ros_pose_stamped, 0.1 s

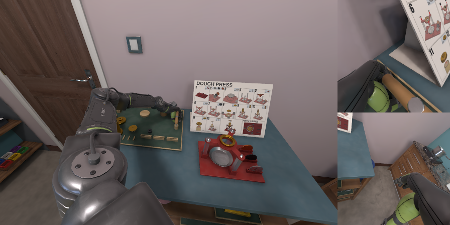R 423 -294 251, 0 0 -100, 100 0 0, 96, tips 15 -12 123, 21 106 124, 4 106 125, -13 107 122, -28 104 102. L 527 513 8, 13 -38 -92, -95 -31 -1, 7, tips 18 -31 107, 18 -62 108, 6 -43 66, -10 -41 59, -21 -40 53. Base. Head 51 38. Camera 77 68 574, 50 61 -62, 77 -63 0
right_pose: {position: {x: 0.4232, y: -0.2939, z: 0.2512}, orientation: {x: -0.707, y: -0.707, z: 0.001, w: 0.001}}
right_gripper: {position: 0.0960}
right_thumb: {thumb_x: 0.0150, thumb_y: -0.0120, thumb_z: 0.1231}
right_index: {index_x: 0.0211, index_y: 0.1056, index_z: 0.1242}
right_middle: {middle_x: 0.0040, middle_y: 0.1063, middle_z: 0.1253}
right_ring: {ring_x: -0.0125, ring_y: 0.1067, ring_z: 0.1216}
right_little: {little_x: -0.0281, little_y: 0.1044, little_z: 0.1022}
left_pose: {position: {x: 0.5267, y: 0.5133, z: 0.0076}, orientation: {x: 0.790, y: -0.577, z: 0.170, w: 0.116}}
left_gripper: {position: 0.0066}
left_thumb: {thumb_x: 0.0178, thumb_y: -0.0309, thumb_z: 0.1066}
left_index: {index_x: 0.0180, index_y: -0.0616, index_z: 0.1082}
left_middle: {middle_x: 0.0065, middle_y: -0.0434, middle_z: 0.0662}
left_ring: {ring_x: -0.0099, ring_y: -0.0407, ring_z: 0.0591}
left_little: {little_x: -0.0215, little_y: -0.0405, little_z: 0.0534}
base: {forward: 0.0000, left: 0.0000, turn_left: 0.000}
head: {pan: 0.886, tilt: 0.665}

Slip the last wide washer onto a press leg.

right_pose: {position: {x: 0.4229, y: -0.2942, z: 0.2513}, orientation: {x: -0.707, y: -0.707, z: 0.000, w: 0.000}}
left_pose: {position: {x: 0.5259, y: 0.5133, z: 0.0193}, orientation: {x: 0.790, y: -0.577, z: 0.170, w: 0.116}}
left_gripper: {position: 0.0038}
left_thumb: {thumb_x: 0.0178, thumb_y: -0.0319, thumb_z: 0.1055}
left_index: {index_x: 0.0190, index_y: -0.0576, index_z: 0.1072}
left_middle: {middle_x: 0.0065, middle_y: -0.0443, middle_z: 0.0655}
left_ring: {ring_x: -0.0104, ring_y: -0.0417, ring_z: 0.0586}
left_little: {little_x: -0.0212, little_y: -0.0405, little_z: 0.0534}
base: {forward: -0.0002, left: 0.0001, turn_left: 0.000}
